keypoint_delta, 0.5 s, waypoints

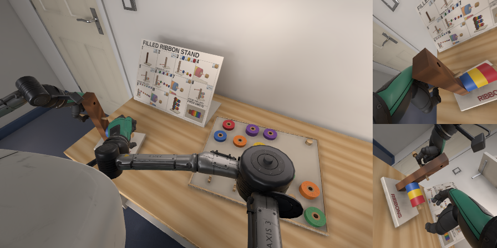R -216 471 404, 15 84 53, -40 -43 81, 57, tips 15 11 125, 24 83 125, 6 83 125, -10 40 66, -22 39 59. L -391 464 493, -4 100 1, -15 0 -99, 1, tips 18 -35 106, 21 -56 109, 7 -45 63, -10 -43 57, -22 -40 53. Base. Camera 601, -3 72 69, 100 4 0

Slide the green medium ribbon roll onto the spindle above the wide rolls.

R614503496485513455539515481t500499500i500500500m500500500r500501499l500500499 L496500502497500481503500519t499512500i498485499m500500507r500502505l500500503 B500500500
